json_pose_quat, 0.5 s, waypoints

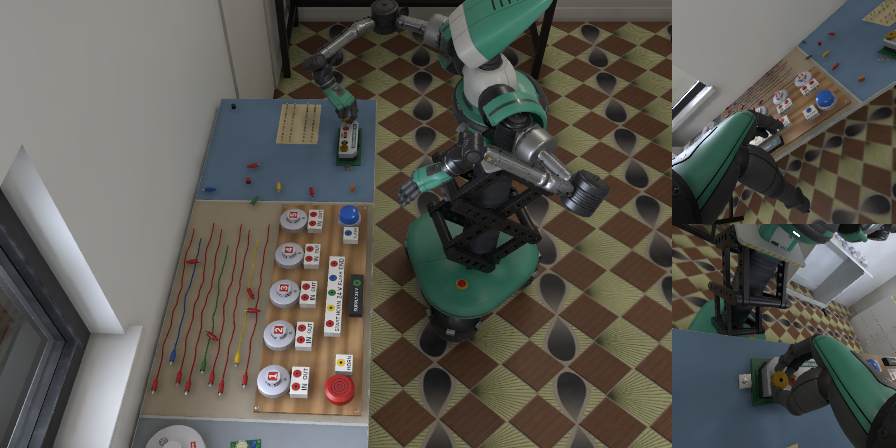R 459 -189 73, 0 -2 -100, -69 72 -1, 18, tips 14 31 124, 24 64 125, 6 63 125, -10 43 56, -22 42 51. L 359 375 245, 0 0 -100, -97 26 0, 96, tips 15 12 123, 21 -106 124, 4 -106 125, -13 -107 122, -28 -104 102. Base. Camera 788 1503 1563, -10 -63 -77, -98 20 -4
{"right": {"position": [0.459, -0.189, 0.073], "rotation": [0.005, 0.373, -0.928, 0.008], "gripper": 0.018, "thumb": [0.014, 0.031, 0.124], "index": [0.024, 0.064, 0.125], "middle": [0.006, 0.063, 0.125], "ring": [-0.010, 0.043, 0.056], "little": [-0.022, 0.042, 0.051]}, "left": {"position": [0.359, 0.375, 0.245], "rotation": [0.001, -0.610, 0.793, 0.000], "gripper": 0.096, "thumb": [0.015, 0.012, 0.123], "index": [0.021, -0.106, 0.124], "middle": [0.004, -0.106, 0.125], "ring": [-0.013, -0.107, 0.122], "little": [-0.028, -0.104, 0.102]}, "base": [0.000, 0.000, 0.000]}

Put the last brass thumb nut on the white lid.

{"right": {"position": [0.458, -0.194, 0.072], "rotation": [0.000, -0.074, -0.997, 0.010], "gripper": 0.003, "thumb": [0.017, 0.045, 0.120], "index": [0.023, 0.056, 0.123], "middle": [0.006, 0.057, 0.123], "ring": [-0.011, 0.042, 0.056], "little": [-0.021, 0.041, 0.052]}}
